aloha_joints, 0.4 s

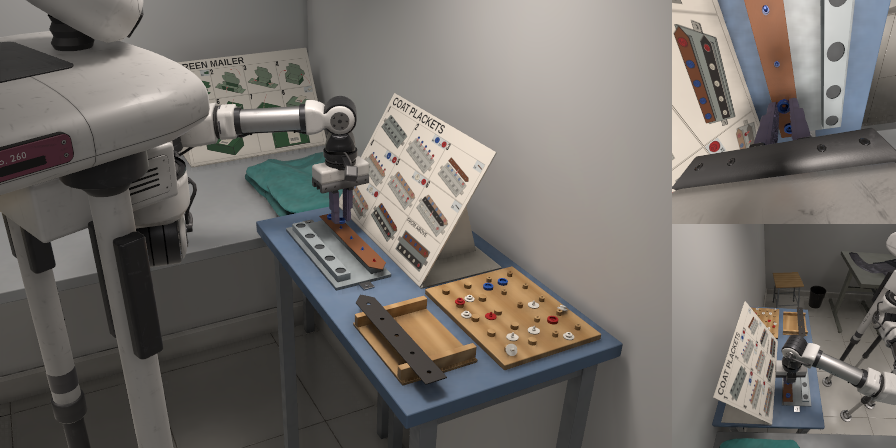R joints -60 95 85 106 84 93 62, 723 56 55, 0 -1 -100, -95 31 0, 16. Torso joints 591. Camera -254 -898 741, 63 63 -46, 70 -71 -1
[-1.049, 1.655, 1.489, 1.853, 1.465, 1.621, 1.079, 0.15, 0.591]

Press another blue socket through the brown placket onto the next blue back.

[-1.048, 1.653, 1.492, 1.857, 1.468, 1.618, 1.074, 0.00, 0.591]
